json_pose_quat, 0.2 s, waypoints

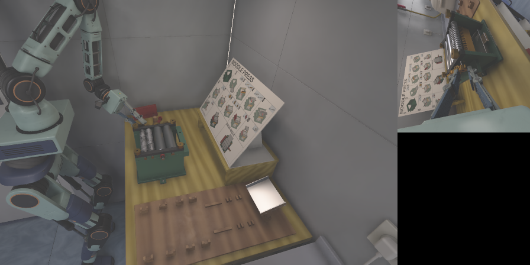R 383 29 135, 62 -65 -44, -58 0 -82, 23. Base. Camera 403 -780 700, 24 75 -62, 96 -28 4
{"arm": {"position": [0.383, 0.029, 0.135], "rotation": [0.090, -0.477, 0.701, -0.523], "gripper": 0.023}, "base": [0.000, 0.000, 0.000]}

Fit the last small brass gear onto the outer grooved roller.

{"arm": {"position": [0.383, 0.026, 0.136], "gripper": 0.011}}
